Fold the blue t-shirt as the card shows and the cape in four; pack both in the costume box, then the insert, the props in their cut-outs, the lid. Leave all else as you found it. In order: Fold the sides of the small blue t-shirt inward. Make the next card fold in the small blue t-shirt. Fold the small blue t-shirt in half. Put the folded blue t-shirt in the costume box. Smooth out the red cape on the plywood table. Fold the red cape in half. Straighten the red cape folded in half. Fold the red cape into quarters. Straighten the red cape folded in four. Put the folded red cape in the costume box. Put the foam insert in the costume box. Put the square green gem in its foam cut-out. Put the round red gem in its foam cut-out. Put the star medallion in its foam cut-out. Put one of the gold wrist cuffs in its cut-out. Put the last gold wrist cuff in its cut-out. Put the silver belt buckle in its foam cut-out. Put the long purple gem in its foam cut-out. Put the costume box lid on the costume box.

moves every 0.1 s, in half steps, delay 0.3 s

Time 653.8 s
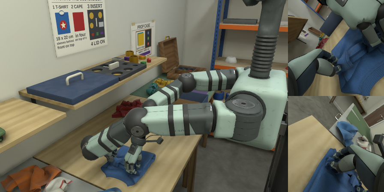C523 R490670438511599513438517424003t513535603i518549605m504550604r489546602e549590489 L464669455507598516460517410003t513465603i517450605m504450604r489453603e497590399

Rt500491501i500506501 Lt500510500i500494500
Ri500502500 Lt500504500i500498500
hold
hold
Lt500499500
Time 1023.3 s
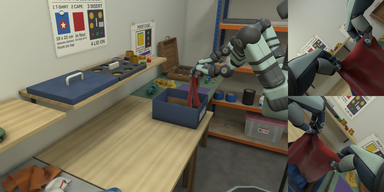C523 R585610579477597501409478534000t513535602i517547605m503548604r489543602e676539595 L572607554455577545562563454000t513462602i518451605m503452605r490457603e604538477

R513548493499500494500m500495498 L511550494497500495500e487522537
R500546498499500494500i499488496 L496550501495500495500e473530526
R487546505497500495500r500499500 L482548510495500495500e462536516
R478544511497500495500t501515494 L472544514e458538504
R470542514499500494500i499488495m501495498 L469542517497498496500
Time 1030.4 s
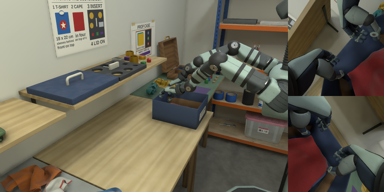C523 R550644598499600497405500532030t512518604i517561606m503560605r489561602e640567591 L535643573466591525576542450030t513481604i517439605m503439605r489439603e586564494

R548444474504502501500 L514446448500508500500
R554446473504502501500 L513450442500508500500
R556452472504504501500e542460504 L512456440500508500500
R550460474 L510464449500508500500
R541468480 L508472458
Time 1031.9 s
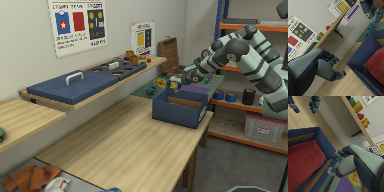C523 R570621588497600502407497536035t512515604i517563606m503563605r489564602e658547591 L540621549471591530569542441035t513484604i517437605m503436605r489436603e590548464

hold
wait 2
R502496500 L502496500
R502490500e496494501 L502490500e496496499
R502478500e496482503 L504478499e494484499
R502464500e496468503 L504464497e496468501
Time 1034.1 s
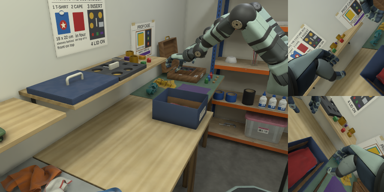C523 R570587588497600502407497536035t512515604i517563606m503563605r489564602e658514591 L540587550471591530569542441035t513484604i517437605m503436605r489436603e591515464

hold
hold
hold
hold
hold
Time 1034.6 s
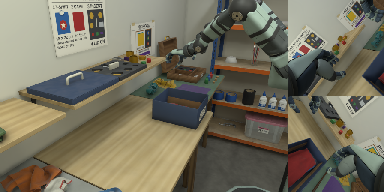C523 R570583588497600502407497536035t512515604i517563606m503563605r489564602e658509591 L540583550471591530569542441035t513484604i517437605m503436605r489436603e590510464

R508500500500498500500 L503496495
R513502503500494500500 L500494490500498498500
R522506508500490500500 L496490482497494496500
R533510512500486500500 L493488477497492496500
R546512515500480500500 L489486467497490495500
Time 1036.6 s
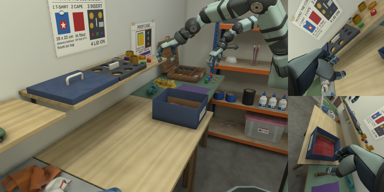C523 R618602605499600500411499454035t512515604i517563606m503563605r489564602e705527621 L525568510491599506596510473035t513484604i517437605m503436605r489436603e599503450

R546516515502478498500 L484488460494490493500
R537512511500482500500 L487490468497492495500
R526508507500488500500 L493492477497494496500
R515504503502494498500 L497494486498496498500
R506500501
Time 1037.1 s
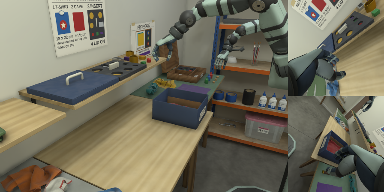C523 R631607610500600499423499436035t512515604i517563606m503563605r489564602e712531622 L521564499498600501599502484035t513484604i517437605m503436605r489436603e600502451

R504500499500500500500
hold
hold
hold
hold
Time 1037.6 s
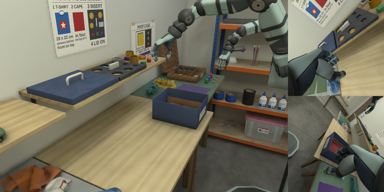C523 R634608611500600500426500433035t512515604i517563606m503563605r489564602e714532622 L520563497500600500599500486035t513484604i517437605m503436605r489436603e600502452

R501498496 L501498496
hold
L501500496
R502498498
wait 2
R502498498 B502502497
B508509490
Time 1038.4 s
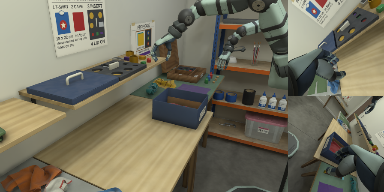C523 R634608611500600500426500433035t512515604i517563606m503563605r489564602e714532622 L520563497500600500599500486035t513484604i517437605m503436605r489436603e600502452

B516520479
B524529468
B531537459
B537542452
B540546448
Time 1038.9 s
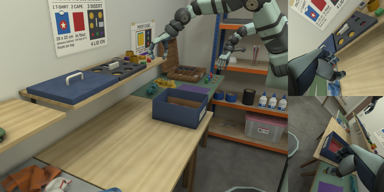C523 R633608611499600499423499436035t512515604i517563606m503563605r489564602e712532619 L515562502499600500598501482035t513484604i517437605m503436605r489436603e593503453

B541547447
B540546447
B538542451
B533537457
B526531465
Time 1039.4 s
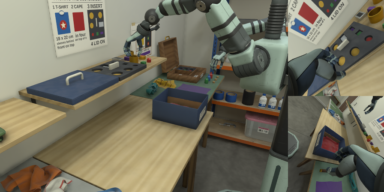C523 R622608609500600500411500453035t512515604i517563606m503563605r489564602e702532600 L483564528500600500592500462035t513484604i517437605m503436605r489436603e549502464

B519523474
B511513486
hold
hold
hold
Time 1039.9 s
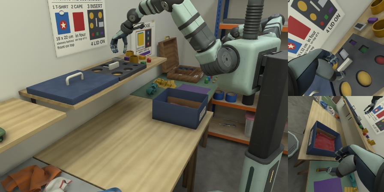C523 R615608610500600500407500464035t512515604i517563606m503563605r489564602e696532591 L468564545500600500587500451035t513484604i517437605m503436605r489436603e528502474

hold
hold
hold
hold
L503496495
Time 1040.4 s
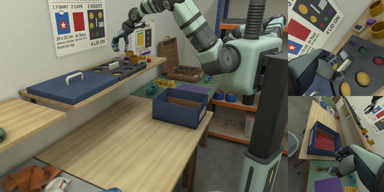C523 R617608610500600500407500464035t512515604i517563606m503563605r489564602e695532591 L470563545500600500587500451035t513484604i517437605m503436605r489436603e528502475

hold
hold
L494504501
L484512503
L477520507
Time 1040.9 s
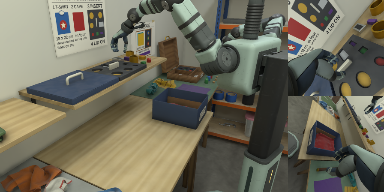C523 R617608610500600500407500464035t512515604i517563606m503563605r489564602e695532591 L469563545500600500587500451035t513484604i517437605m503436605r489436603e528502474

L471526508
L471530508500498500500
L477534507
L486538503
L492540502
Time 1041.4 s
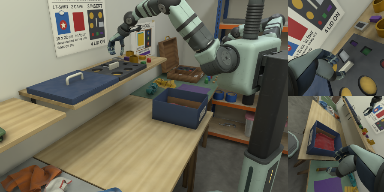C523 R616608610500600500407500464035t512515604i517563606m503563605r489564602e695532591 L464568548500600500587500451035t513484604i517437605m503436605r489436603e525505478

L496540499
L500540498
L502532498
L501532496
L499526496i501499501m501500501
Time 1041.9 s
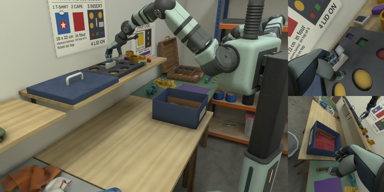C523 R617608610500600500407500464035t512515604i517563606m503563605r489564602e695532591 L460578549499600501588501452034t513484604i517438605m503437605r489436603e520510481

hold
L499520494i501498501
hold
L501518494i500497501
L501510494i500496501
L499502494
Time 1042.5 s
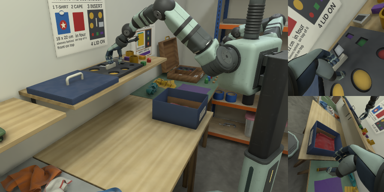C523 R617608610500600500407500464035t512515604i517563606m503563605r489564602e695532591 L461580549498600502588503452034t513484604i518439605m504437605r489436603e519511481

L499490496
L499478496i500496500
L494476501i500498500m499500500
L491482508i500501499
L485492515
L482500520i500502500
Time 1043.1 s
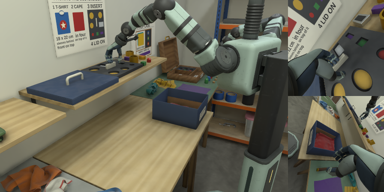C523 R616608610500600500407500464035t512515604i517563606m503563605r489564602e695532591 L460578550500600500588500452036t513484604i518435606m504437606r489436603e521510482

L485506515
L489508508
L496504501
hold
hold
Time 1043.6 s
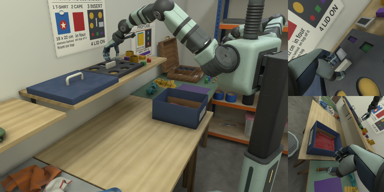C523 R617608610500600500407500464035t512515604i517563606m503563605r489564602e695532591 L456577554500600500588500452035t513484604i518437606m503437606r489436603e520512487

hold
hold
L500504498
L500508498
L500512498
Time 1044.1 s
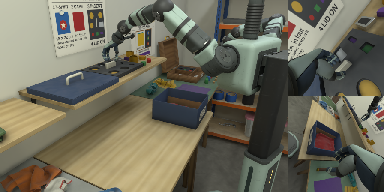C523 R617608610500600500407500464035t512515604i517563606m503563605r489564602e695532591 L456577554500600500588500452035t513484604i518437606m503437606r489436603e520512488

L500510498
L500510498
L500510498
L500510498
L500510498
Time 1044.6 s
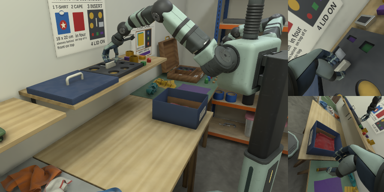C523 R617608610500600500407500464035t512515604i517563606m503563605r489564602e695532591 L455580555500600500588500452035t513484604i518437606m503437606r489436603e519513488

L500510498
L500510498
L500510498
L500508498
hold
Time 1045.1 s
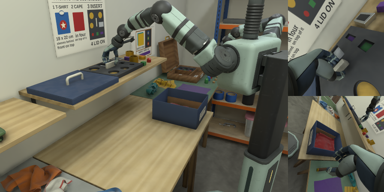C523 R617608610500600500407500464035t512515604i517563606m503563605r489564602e695532591 L455583555500600500588500452035t513484604i518437606m503437606r489436603e518515489

L502500498
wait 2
Lt500498501i500504500m500504500r500504500
Lt500496501i500506500m500506500r500506500
Lt500496500i500506499
Lt500494500i500506500m500506500r500506500
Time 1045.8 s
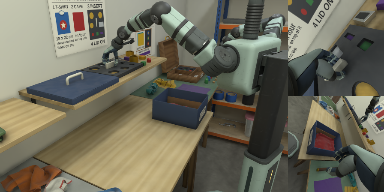C523 R617608610500600500407500464035t512515604i517563606m503563605r489564602e695532591 L455585555500600500588500452035t513484604i518437606m503437606r489436603e518515489

Lt500494500i500506500m500506500r500506500
Lt500495500m500506500r500506500
Lt500495500i500506500m500506500r500506500
Lt500499500i500506500m500506500r500506500
Li500506500m500506500r500506499
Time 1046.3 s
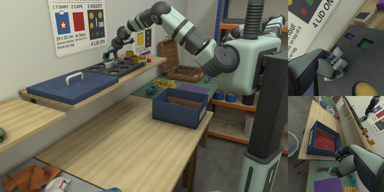C523 R617608610500600500407500464035t512515604i517563606m503563605r489564602e695532591 L455585555500600500588500452018t513477605i518446606m503446606r489445603e518515489

Li500507499r500506499
Lt501487496i499506498m501503498r500506500
Lt502474491i499510496m501504497r500502499
Lt504465484i499514492m501507495r501504498
Lt504467485i499515492r501506497
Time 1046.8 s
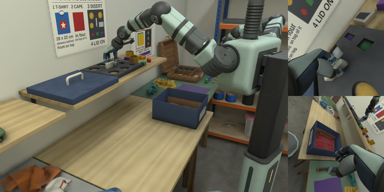C523 R616608610500600500407500464035t512515604i517563606m503563605r489564602e695532591 L455585555500600500588500452012t513477605i518453606m503453606r489453602e518515489

Li497517492m500509496r501506498
Lr501505498
hold
Lr501505498
hold
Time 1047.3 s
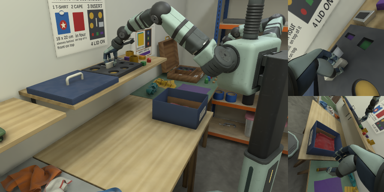C523 R617608610500600500407500464035t512515604i517563606m503563605r489564602e695532591 L455585555500600500588500452007t514474605i521454605m503453605r489454603e518515489

L501496496
L501490496
L501482496
L502472498t502470486i497518491
L502464498
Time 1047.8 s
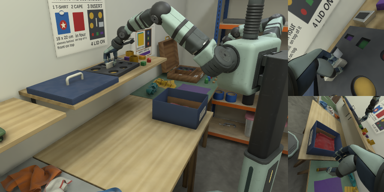C523 R616608610500600500407500464035t512515604i517563606m503563605r489564602e695532591 L455584555500600500588500452006t514472604i519453605m503454605r490455602e518515489

L502460498502498500500
L503460495
L507462494500500500500
L509462492
L513464491
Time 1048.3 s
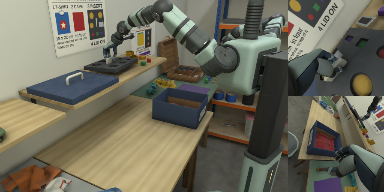C523 R617608610500600500407500464035t512515604i517563606m503563605r489564602e695532591 L455577555500600500588500452005t514471604i519453605m503454605r490455602e520513488

L514470489
L513478491
L507488494
hold
hold
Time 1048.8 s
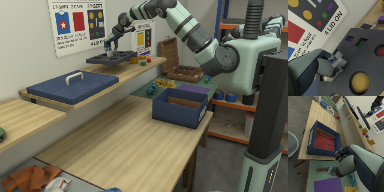C523 R617608610500600500407500464035t512515604i517563606m503563605r489564602e695532591 L457568554500600500588500453004t514471604i519453605m503454605r490456602e523509487

Lt501473487i498519491
hold
Lt500478490i499515493m501506497
Lt499481492i501513494m501504498r500501499
Lt498484494i499512495m501503499
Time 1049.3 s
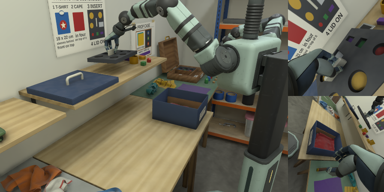C523 R616608610500600500407500464035t512515604i517563606m503563605r489564602e695532591 L458567553500600500588500452004t514470604i518453605m503455605r490456602e524508486

Lt498485495i495510496m500503499r500502499
Lt500486495i497508497m500502499r500502499
Lt500487496
Lt500488496i500508497
Lr500501500
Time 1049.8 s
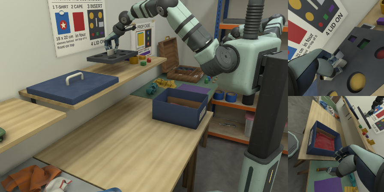C523 R617608610500600500407500464035t512515604i517563606m503563605r489564602e695532591 L458567553500600500588500452005t512471604i517454605m504454605r490455602e524508486

Li500507497
Lt500489496
L503496495m500502499
L507496496500502500500
L511496496500504500500
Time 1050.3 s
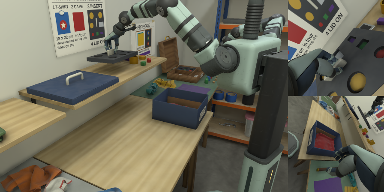C523 R617608610500600500407500464035t512515604i517563606m503563605r489564602e695532591 L458567553500600500588500452005t513471604i517454605m504454605r489455602e524508486

L513496495500504500500
L517494494502506500500
L523494493502508500500
L525494493500508500500
L529494492500510500500
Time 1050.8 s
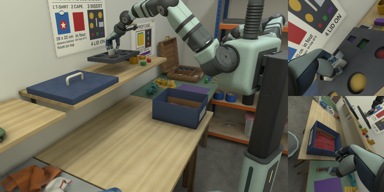C523 R617608610500600500407500464035t512515604i517563606m503563605r489564602e695532591 L460566553500600500587500450005t513472604i518454605m503454605r489455602e524507484

L533494493500512500500
L535492493500514500500e502494477
L539492492500514500500e501496475
L544492493500516500500
L547492492500518500500
